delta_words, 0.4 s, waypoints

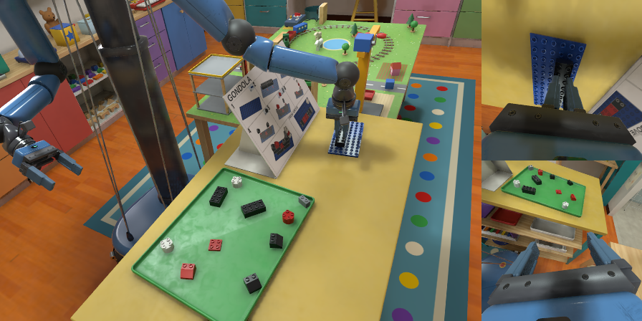R -552 550 652, 76 53 -38, -21 -35 -91, 94. L 258 662 888, 6 99 15, -93 0 37, 13. Base. Camera 709, -8 64 76, 99 12 0

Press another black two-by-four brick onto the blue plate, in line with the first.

R left 5 down 2 away 1 L left 4 down 10 away 1 tipleft 1 B500500500
